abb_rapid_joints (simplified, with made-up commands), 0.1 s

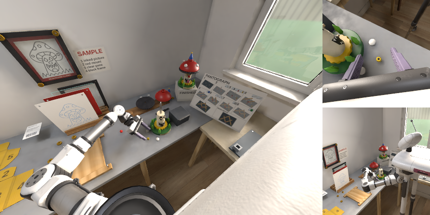R joints -45 74 94 100 61 82 84, 628 -167 826, -50 -50 -71, -70 71 0, 67. Torso joints 618. Base. Head -31 43. Camera 241 -43 1416, 63 -38 -68, -52 -85 0
MoveAbsJ [-45.3,74.4,93.8,100.1,61.4,82.3,83.6], v10, fine, tool0;
g_MoveTo 66.9;
Set_torso [618.2];
Set_base [0.0,0.0,0.0];
Set_head [-31.3,42.7];

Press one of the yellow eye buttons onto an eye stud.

MoveAbsJ [-45.2,74.5,93.8,100.0,61.3,82.4,83.7], v10, fine, tool0;
Set_base [0.3,-0.1,0.0];
